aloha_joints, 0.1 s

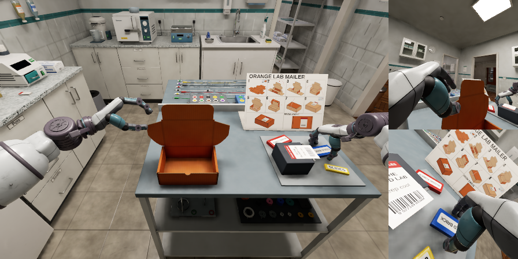R joints 57 58 -28 79 63 -58 -10, 790 -586 881, 2 -10 -99, 98 22 -1, 78, tips 21 9 153, 30 106 154, 5 108 154. L joints 56 58 -38 103 141 -23 -38, 742 182 1086, 18 -86 -47, -75 19 -63, 40, tips 21 -28 153, 30 -88 154, 6 -88 155. Torso joints 481. Base. Head 0 38. Camera 201 0 1457, 79 0 -62, 0 -100 0
[0.985, 1.009, -0.665, 1.800, 2.457, -0.407, -0.655, 0.34, 0.021, -0.028, 0.153, 0.030, -0.088, 0.154, 0.006, -0.088, 0.155, 0.997, 1.016, -0.485, 1.372, 1.095, -1.009, -0.181, 0.65, 0.021, 0.009, 0.153, 0.030, 0.106, 0.154, 0.005, 0.108, 0.154, 0.481, 0.000, 0.000, 0.000, 0.001, 0.664]

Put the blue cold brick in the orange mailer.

[0.988, 1.008, -0.667, 1.799, 2.456, -0.407, -0.654, 0.33, 0.021, -0.028, 0.153, 0.030, -0.088, 0.154, 0.006, -0.088, 0.155, 0.989, 1.008, -0.486, 1.360, 1.091, -0.992, -0.188, 0.60, 0.021, 0.014, 0.153, 0.030, 0.104, 0.154, 0.005, 0.105, 0.154, 0.481, 0.000, 0.000, 0.000, 0.001, 0.664]
